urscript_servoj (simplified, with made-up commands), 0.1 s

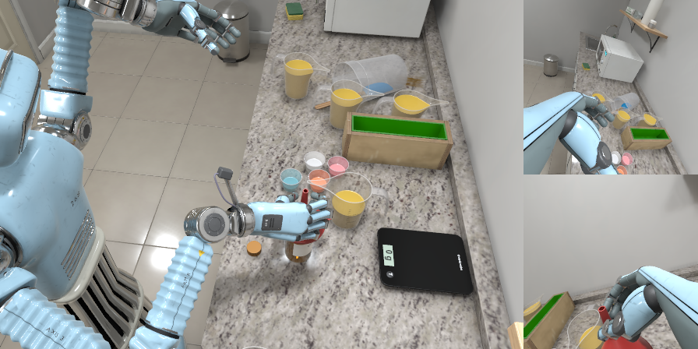R joints 70 39 -48 108 31 -59 115, 613 102 1145, 7 85 -53, 100 -9 0, 24, tips 16 69 127, 25 109 128, 7 110 127, -11 109 122, -27 112 106. L joints 2 138 55 108 -81 103 -22, 418 274 1408, 80 -28 -53, -10 -93 34, 108, tips 16 -23 126, 25 -155 127, 7 -155 127, -11 -156 122, -28 -156 103. Torso joints 398. Camera 601 -486 1893, -9 65 -75, 99 13 0
right: servoj([1.2238, 0.6869, -0.8323, 1.8894, 0.5365, -1.0302, 2.0037])
right: rq_move(198)
right: set_thumb([0.016, 0.069, 0.127])
right: set_index([0.025, 0.109, 0.128])
right: set_middle([0.007, 0.110, 0.127])
right: set_ring([-0.011, 0.109, 0.122])
right: set_little([-0.027, 0.112, 0.106])
left: servoj([0.0335, 2.4045, 0.9514, 1.8776, -1.4118, 1.7916, -0.3812])
left: rq_move(0)
left: set_thumb([0.016, -0.023, 0.126])
left: set_index([0.025, -0.155, 0.127])
left: set_middle([0.007, -0.155, 0.127])
left: set_ring([-0.011, -0.156, 0.122])
left: set_little([-0.028, -0.156, 0.103])
set_torso([0.398])

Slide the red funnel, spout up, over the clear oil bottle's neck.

right: servoj([1.2218, 0.7037, -0.8232, 1.8996, 0.5519, -1.0295, 1.9974])
right: rq_move(191)
right: set_thumb([0.016, 0.067, 0.127])
right: set_index([0.025, 0.111, 0.128])
right: set_middle([0.007, 0.112, 0.127])
right: set_ring([-0.011, 0.112, 0.122])
right: set_little([-0.027, 0.115, 0.106])
left: servoj([0.0336, 2.4055, 0.9518, 1.8776, -1.4112, 1.7916, -0.3806])
